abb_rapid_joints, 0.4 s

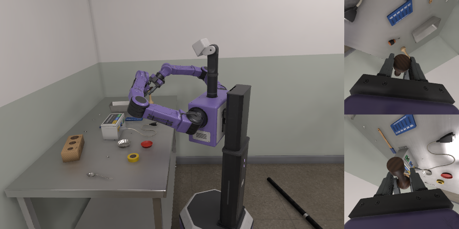R joints 121 42 84 102 91 60 125, 550 -21 237, 46 60 -65, -82 0 -57, 45. L joints 121 41 85 102 88 64 126, 552 24 237, 47 -56 -68, 82 0 57, 41. Torso joints 620. Base. Camera -412 1219 677, 48 -79 -38, -86 -51 -4
T_ROB_R: MoveAbsJ [120.9,42.2,84.3,102.1,91.3,59.9,125.4], vmax, fine, tool0;
T_ROB_R: g_MoveTo 44.9;
T_ROB_L: MoveAbsJ [120.6,41.4,85.4,101.6,87.6,63.9,125.6], vmax, fine, tool0;
T_ROB_L: g_MoveTo 40.5;
Set_torso [620.2];
Set_base [0.0,0.0,0.0];

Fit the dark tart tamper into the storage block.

T_ROB_R: MoveAbsJ [121.8,43.7,84.7,103.0,91.9,61.2,124.6], vmax, fine, tool0;
T_ROB_R: g_MoveTo 44.8;
T_ROB_L: MoveAbsJ [120.6,41.4,85.5,101.8,87.6,63.9,125.8], vmax, fine, tool0;
T_ROB_L: g_MoveTo 30.6;
